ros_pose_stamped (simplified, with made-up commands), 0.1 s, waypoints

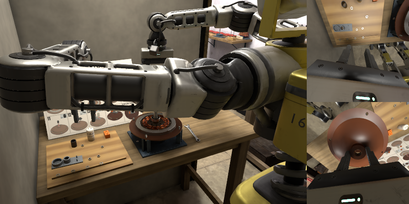R 443 108 253, 0 0 -100, 38 93 0, 46. L 400 390 196, 0 0 -100, -40 -92 0, 42. Base. Camera -253 493 542, 80 -42 -42, -47 -88 -1
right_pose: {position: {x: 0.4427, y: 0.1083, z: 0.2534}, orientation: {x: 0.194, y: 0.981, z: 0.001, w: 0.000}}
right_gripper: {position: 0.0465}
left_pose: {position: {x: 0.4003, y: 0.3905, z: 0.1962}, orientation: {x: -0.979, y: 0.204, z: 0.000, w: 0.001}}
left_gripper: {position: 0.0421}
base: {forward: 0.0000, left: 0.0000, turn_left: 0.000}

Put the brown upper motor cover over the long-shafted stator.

right_pose: {position: {x: 0.4443, y: 0.1158, z: 0.1826}, orientation: {x: 0.189, y: 0.982, z: 0.002, w: 0.002}}
right_gripper: {position: 0.0385}
left_pose: {position: {x: 0.4001, y: 0.3902, z: 0.1964}, orientation: {x: -0.979, y: 0.205, z: 0.001, w: 0.001}}
base: {forward: -0.0003, left: 0.0000, turn_left: 0.000}
